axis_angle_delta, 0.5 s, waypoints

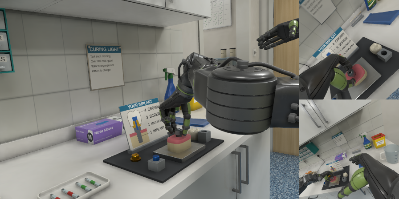R 479 -144 357, 9 89 -45, 99 -11 -2, 96, tips 15 -12 123, 21 106 124, 4 106 125, -13 107 122, -28 104 102. L 597 249 83, -1 0 -100, -100 1 1, 33, tips 15 -23 124, 24 -71 125, 6 -71 125, -10 -41 62, -21 -39 57. Camera 77 753 292, 79 -60 -14, -61 -79 -7

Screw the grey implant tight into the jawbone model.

right position: 0.0 -0.1 0.0; rotation: 0.02 -0.99 0.12 0.1
left position: 0.1 -0.2 0.0; rotation: 0.00 0.00 1.00 62.6; gripper: 2.6; thumb: 0.0 -0.3 0.0; index: 0.0 0.5 0.0; middle: 0.0 0.5 0.0; ring: 0.0 0.1 0.4; little: 0.0 0.0 0.2
